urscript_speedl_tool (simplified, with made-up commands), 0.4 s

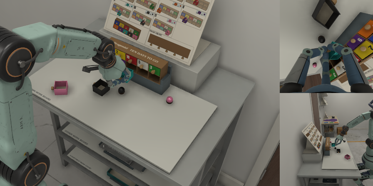R -51 846 934, 22 90 39, 43 -45 78, 5, tips 0 -6 145, 12 5 147, -12 4 146. Base. Camera 1732, 2 70 72, 100 -3 0

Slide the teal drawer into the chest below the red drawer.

speedl(in_tool([0.019, 0.027, 0.011, -0.02, -0.05, 0.15]), a=5)
rq_move(255)
set_thumb([0.000, 0.000, 0.000])
set_index([0.000, 0.000, 0.000])
set_middle([0.003, 0.000, 0.000])
set_base([0.000, 0.000, 0.000])
